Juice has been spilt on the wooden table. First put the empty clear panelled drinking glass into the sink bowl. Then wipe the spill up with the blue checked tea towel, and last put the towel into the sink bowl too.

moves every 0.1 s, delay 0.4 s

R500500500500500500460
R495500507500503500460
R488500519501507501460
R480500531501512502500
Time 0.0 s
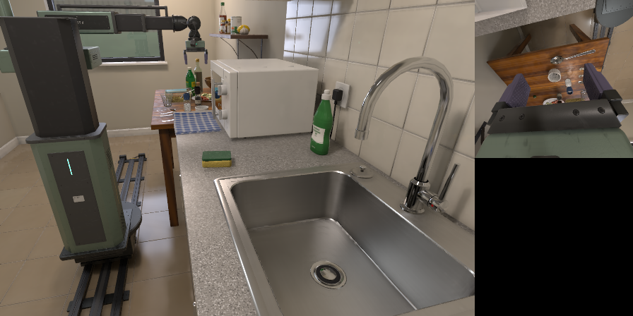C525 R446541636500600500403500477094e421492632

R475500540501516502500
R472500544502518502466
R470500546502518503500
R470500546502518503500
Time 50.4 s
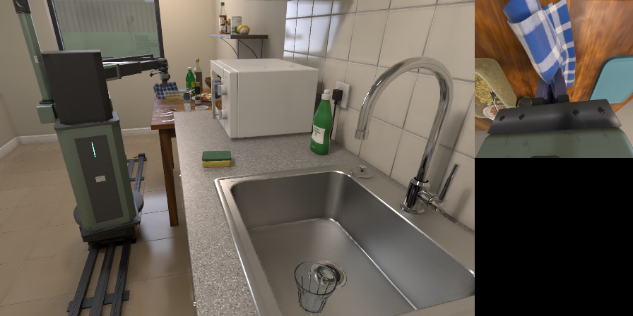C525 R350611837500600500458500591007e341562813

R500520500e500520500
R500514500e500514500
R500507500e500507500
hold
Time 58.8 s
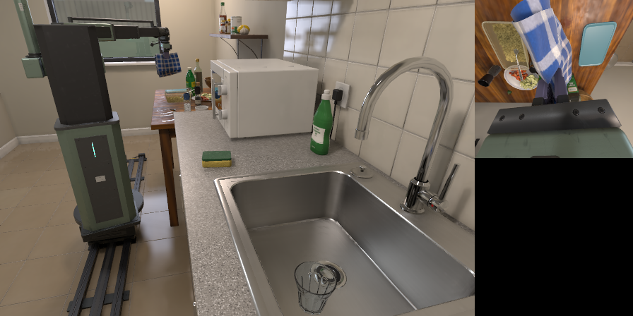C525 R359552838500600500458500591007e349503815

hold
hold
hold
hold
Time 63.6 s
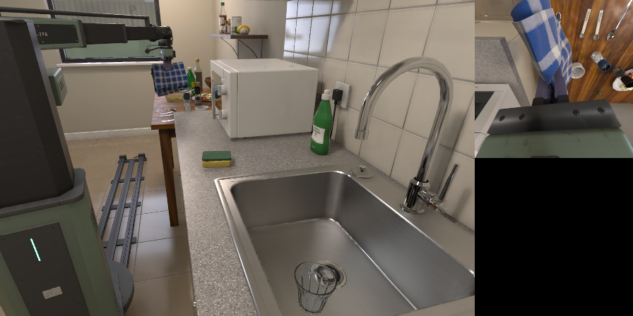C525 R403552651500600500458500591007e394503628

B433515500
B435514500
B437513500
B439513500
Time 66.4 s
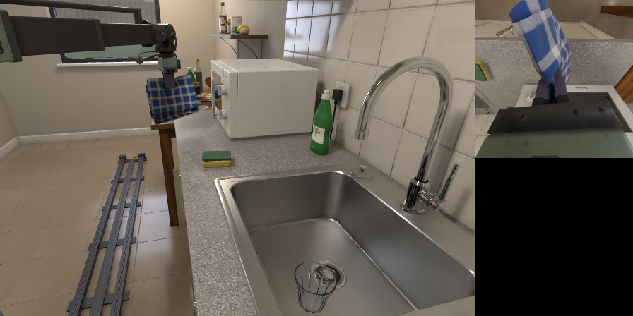C525 R433552529500600500458500591007e423503506

R506500488
R512500474500501500500
R518499462500502500500
R522500456500502500500
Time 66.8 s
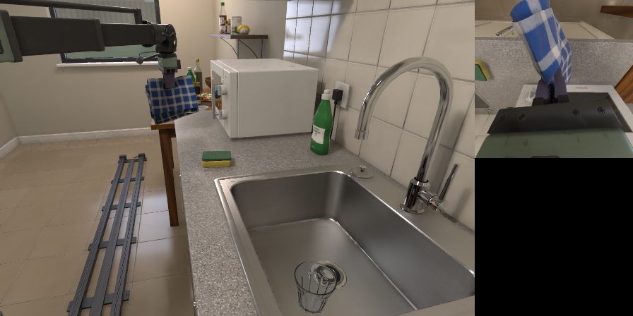C525 R433552529500600500458500591007e423503506

R523500453500502500500
R523500452
R523500453499502500500
R523500453
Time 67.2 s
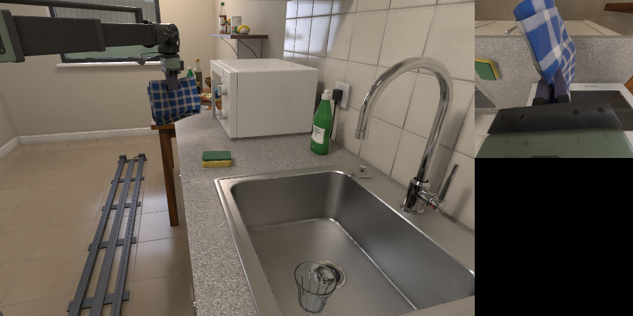C525 R440552514500600501460499591007e429503491

R524500454499502500500
R526500455500502500500
R527500456500502499500
R529500456499502499500
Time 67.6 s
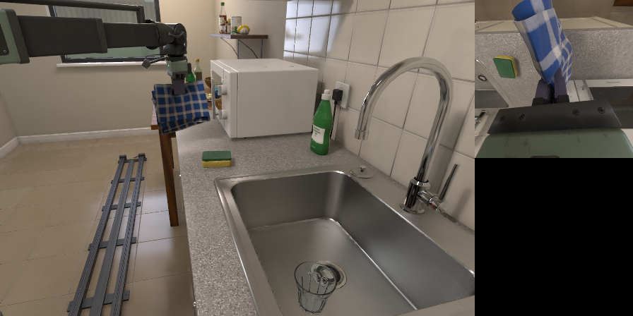C525 R450552493500600501462499593007e437503472

R530500457499502500500
R531500458500502500500
R533500459500502500500
R534500461499502500500
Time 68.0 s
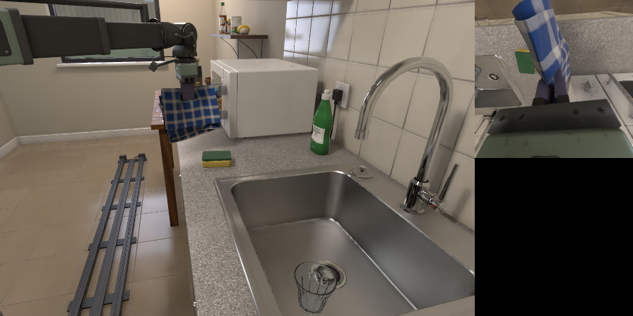C525 R462552474500600501465500594007e446503454

R536500462499502499500
R536500462499502499500
R537499463500502500500
R538500464500502500500
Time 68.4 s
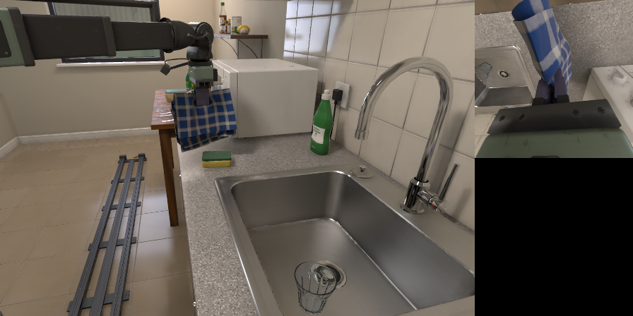C525 R477552456499600501468499595007e458503438

R539500465
R540500466499502499500
R540500466
R540500466500502500500
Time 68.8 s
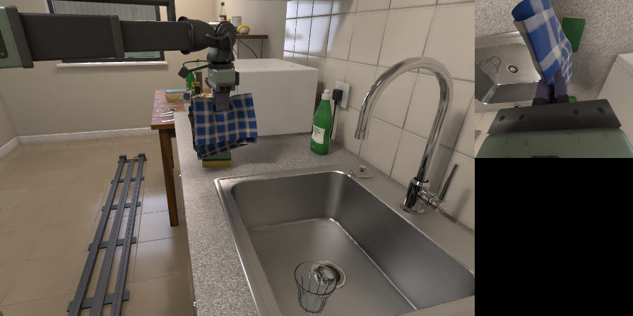C525 R493552439500600501471499596007e473503424

R540500466500502500500
R540500467499502500500
R540500467499502499500
R539500468500502499500
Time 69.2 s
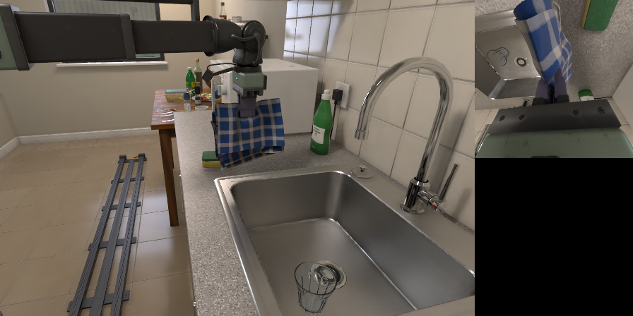C525 R511552424500600501473499596007e489503412

R532500473500502500500
R522500481
R511500490
hold
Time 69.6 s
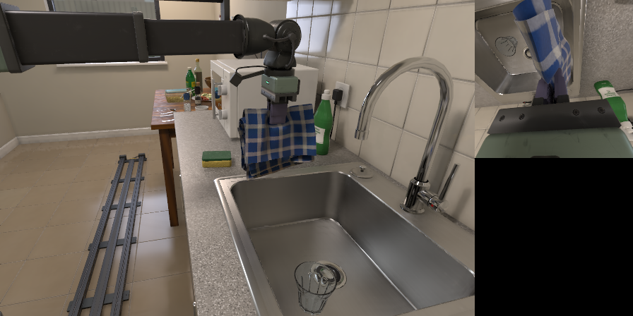C525 R528552410500600501476499597007e505503400

hold
hold
hold
hold
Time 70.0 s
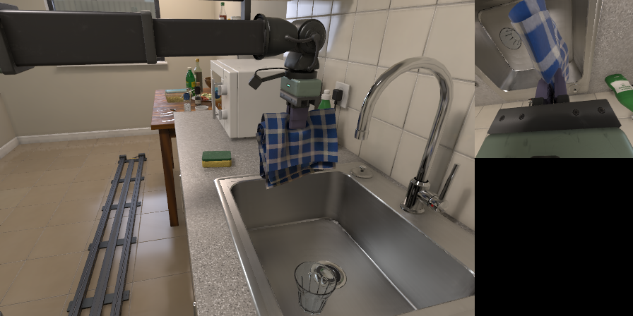C525 R535552404500600501477499597007e511503396

R499500501
hold
R500500501
hold
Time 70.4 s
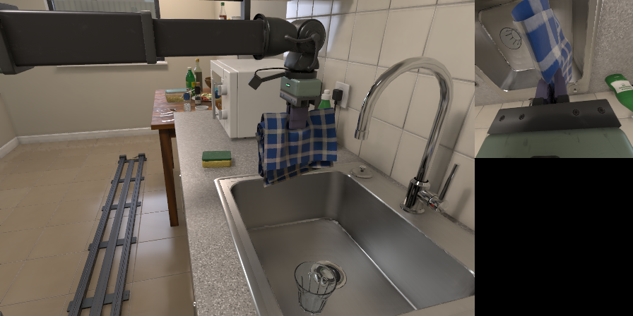C525 R535552404500600500477500597007e511503396

hold
hold
R500502500
R500505500e499505500
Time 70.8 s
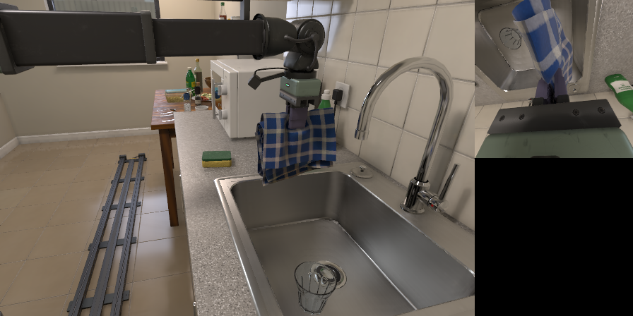C525 R534552405500600500477500597007e511503396

R500509500e499509500
R500513500e499513500
R500517500e499517500
R500521500e499520500
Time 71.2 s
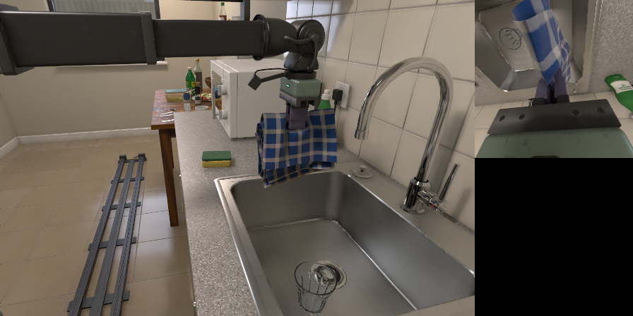C525 R534553405500600500477500597007e511504396

R500524500e499522500
R500527500e499522500
R500528500e499522500
R500528500e499522500
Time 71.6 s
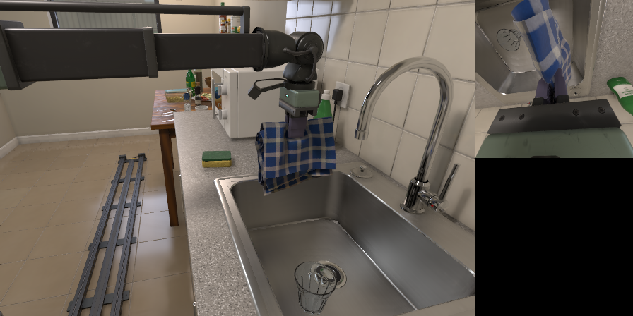C525 R534560405500600500477500597007e511511396

R500529500e499522500
R500528500e499522500
R500528500e499522500
R500527500e499522500
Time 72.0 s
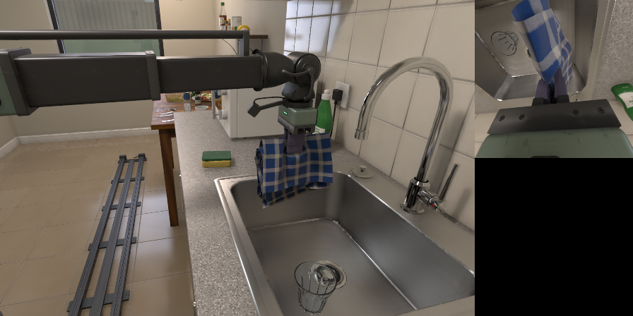C525 R534570405500600500477500597007e511521396

R500529499e499522500
R500528499e499522500
R500528500e499522500
R500528500e499522501
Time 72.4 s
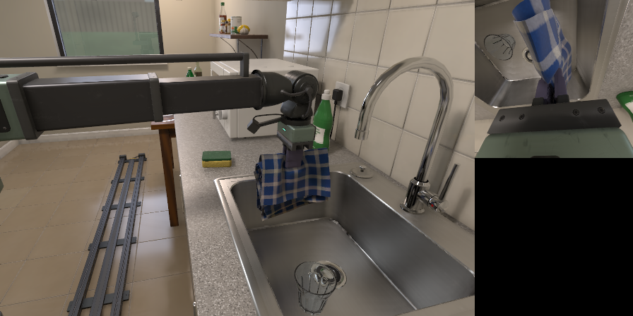C525 R534580405500600500477500597007e511531396

R500528500e499522500
R500528500e499522500
R500528500e499522500
R500528500e499522500
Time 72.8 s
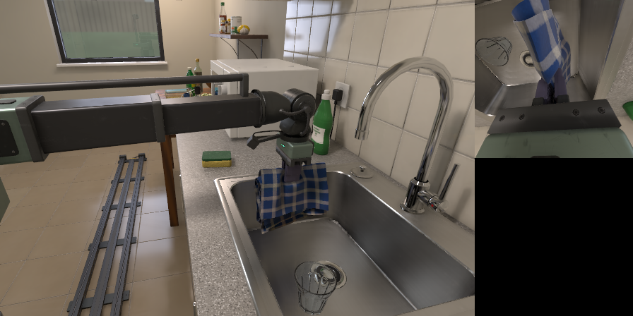C525 R534590405500600500477500597007e511541396

R500529500e499522500
R500528500e499522500
R500528500e499522500
R500529500e499522500
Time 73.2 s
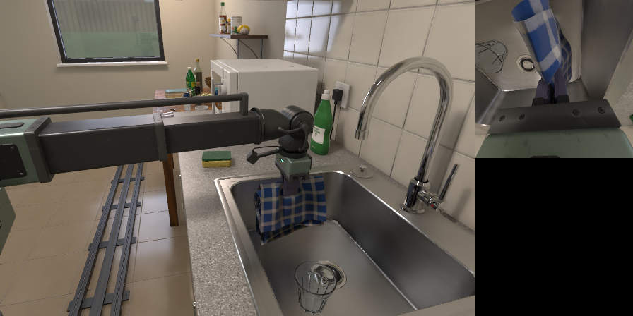C525 R534600405500600500477500597007e511551396

R500528500e499522500
R500528500e499522500
R500528500e499522500
R500528500e499522500
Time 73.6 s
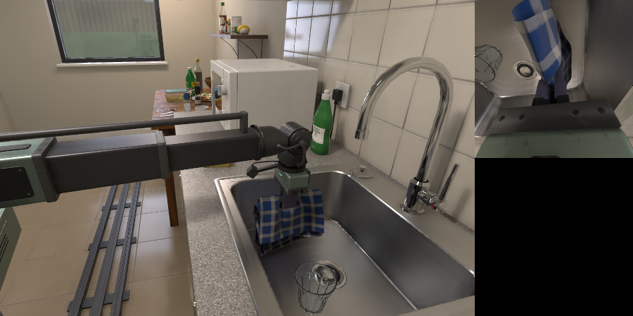C525 R534610405500600500477500597007e511561396

R500527500e499522500
R500524500e499522500
R500520500e499520500
R500514500e499514500
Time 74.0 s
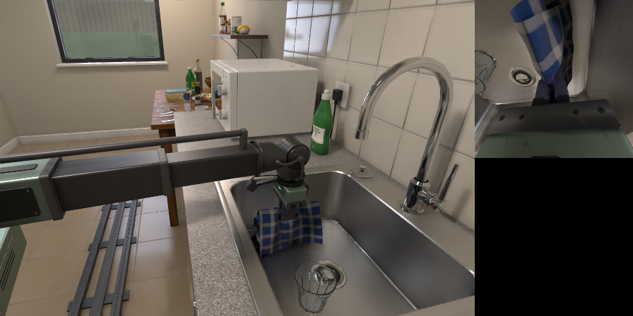C525 R534620405500600500477500597007e511571396

R500507500e499508500
R500503500e499503500
hold
hold
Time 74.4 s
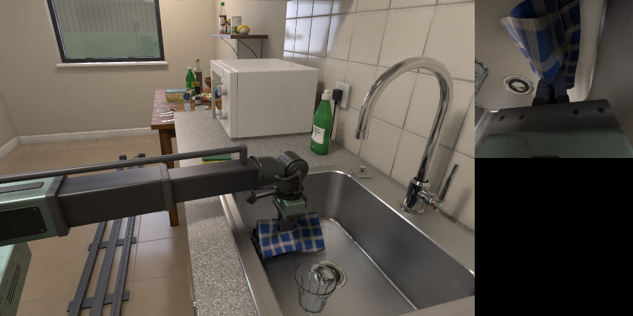C525 R534628405500600500477500597007e511579396

R500499500500500500540
R500500500500500500540
R500500500500501500540
R500500500500501500536
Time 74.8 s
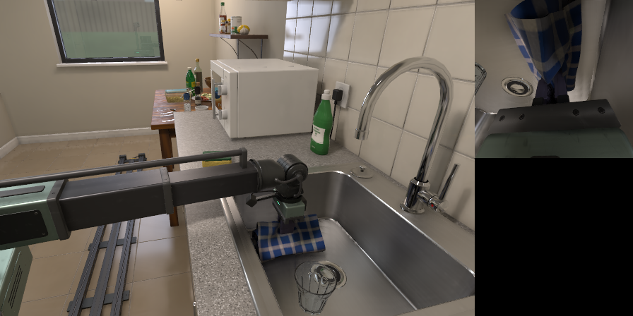C525 R534629405500600500477500597007e511580396

hold
hold
hold
hold
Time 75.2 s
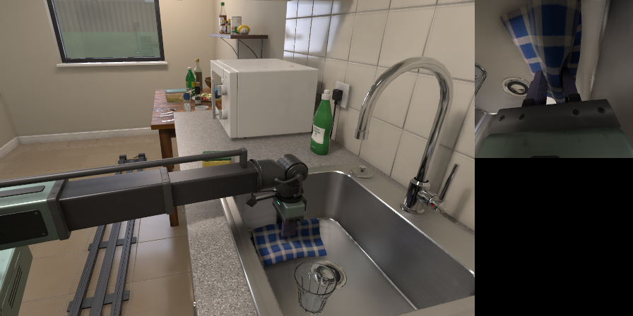C525 R534629405500600501478499597043e511580396

R500498500
R500494500e499494500
R500488500e499488500
R500482500e499482500
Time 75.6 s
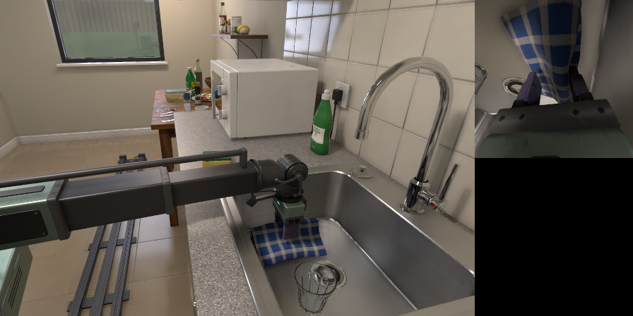C525 R534629405500600501478499597050e511580396

R500476500e499479500
R500472500e499478500
R500472500e499478500
R500471500e499478500
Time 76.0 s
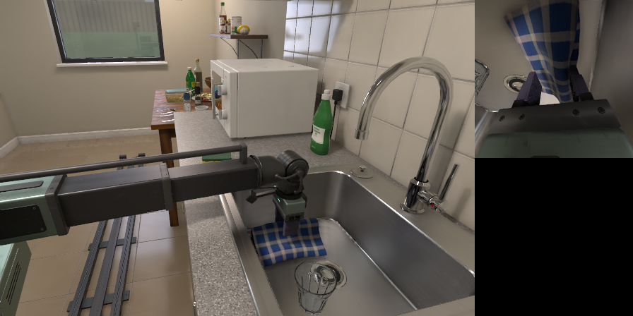C525 R534624405500600501478499597050e511575396

R500472500e499478500
R500472500e499478500
R500471500e499478500
R500471500e499478500
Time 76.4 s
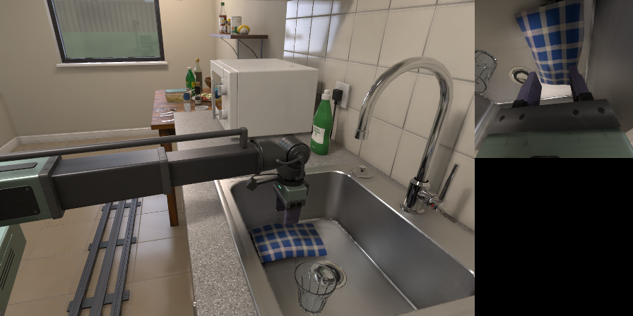C525 R534614405500600501478499597050e511565396

R500472500e499478500
R500472500e499478500
R500472500e499478500
R500474500e499478500
